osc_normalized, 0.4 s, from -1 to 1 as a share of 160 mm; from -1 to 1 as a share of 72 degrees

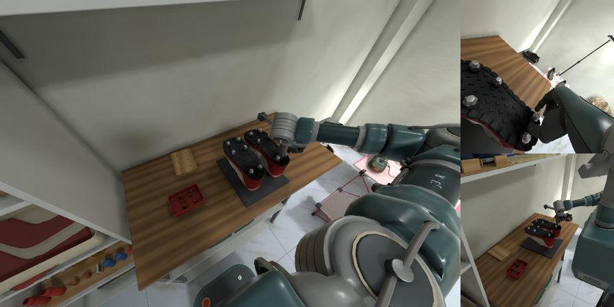R 367 -452 193, 0 -1 -100, 11 -99 1, 14, tips 15 26 124, 15 68 125, 6 43 74, -10 41 66, -22 39 60. Base. Head -30 49. Camera 119 -45 675, 57 -33 -76, -50 -87 0

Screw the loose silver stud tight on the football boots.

[-0.010, 0.003, -0.003, 0.000, 0.000, 0.000, 0.71, 0.000, 0.000, 0.000, 0.000, 0.000, 0.000, 0.000, 0.000, 0.000, 0.000, 0.000, 0.000, 0.000, 0.000, 0.000, 0.000, 0.000, 0.000, 0.000, 0.000]
